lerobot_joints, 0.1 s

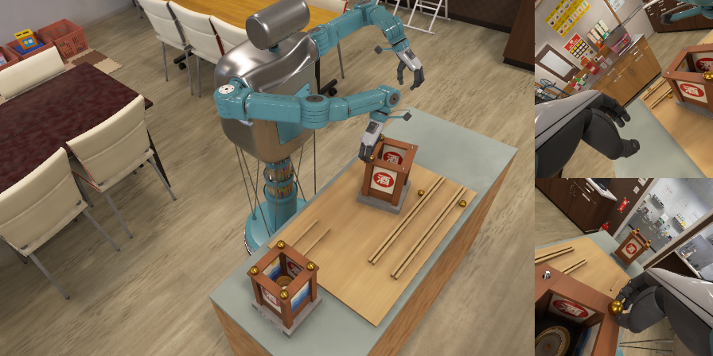R joints 98 -17 -103 55 88 -115 158, 459 24 1055, 0 0 -100, 2 -100 0, 13, tips 9 34 123, 24 64 125, 6 60 124. L joints 109 90 -89 131 76 -74 44, 400 361 1154, 0 -1 -100, -100 0 0, 35, tips 15 -22 124, 24 -72 125, 6 -71 125. Torso joints 380. Base. Camera 986 -939 2101, -52 45 -73, 73 68 -10
{"right_j1.pos": 97.7, "right_j2.pos": -17.4, "right_j3.pos": -102.7, "right_j4.pos": 55.0, "right_j5.pos": 87.6, "right_j6.pos": -115.3, "right_j7.pos": 158.4, "right_grip.pos": 13, "right_thumb_x.pos": 8.9, "right_thumb_y.pos": 34.3, "right_thumb_z.pos": 122.8, "right_index_x.pos": 24.1, "right_index_y.pos": 63.7, "right_index_z.pos": 125.3, "right_middle_x.pos": 5.9, "right_middle_y.pos": 60.1, "right_middle_z.pos": 123.7, "left_j1.pos": 108.7, "left_j2.pos": 89.6, "left_j3.pos": -88.9, "left_j4.pos": 131.2, "left_j5.pos": 75.7, "left_j6.pos": -73.5, "left_j7.pos": 43.7, "left_grip.pos": 36, "left_thumb_x.pos": 15.5, "left_thumb_y.pos": -21.7, "left_thumb_z.pos": 124.2, "left_index_x.pos": 23.8, "left_index_y.pos": -71.7, "left_index_z.pos": 124.8, "left_middle_x.pos": 6.3, "left_middle_y.pos": -71.2, "left_middle_z.pos": 124.9, "t1.pos": 379.7, "forward.pos": 0.0, "left.pos": 0.0, "turn_left.pos": 0.0}

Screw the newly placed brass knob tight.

{"right_j1.pos": 97.6, "right_j2.pos": -17.4, "right_j3.pos": -102.6, "right_j4.pos": 54.3, "right_j5.pos": 87.6, "right_j6.pos": -115.2, "right_j7.pos": 157.8, "right_grip.pos": 12, "right_thumb_x.pos": 12.9, "right_thumb_y.pos": 34.3, "right_thumb_z.pos": 122.7, "right_index_x.pos": 23.4, "right_index_y.pos": 61.7, "right_index_z.pos": 125.4, "right_middle_x.pos": 5.9, "right_middle_y.pos": 61.1, "right_middle_z.pos": 123.7, "left_j1.pos": 108.7, "left_j2.pos": 89.5, "left_j3.pos": -88.9, "left_j4.pos": 131.0, "left_j5.pos": 75.6, "left_j6.pos": -73.5, "left_j7.pos": 43.7, "left_grip.pos": 36, "left_thumb_x.pos": 15.5, "left_thumb_y.pos": -21.1, "left_thumb_z.pos": 124.1, "left_index_x.pos": 23.8, "left_index_y.pos": -71.6, "left_index_z.pos": 124.8, "left_middle_x.pos": 6.3, "left_middle_y.pos": -71.6, "left_middle_z.pos": 125.0, "t1.pos": 379.7, "forward.pos": -0.1, "left.pos": -0.1, "turn_left.pos": 0.0}
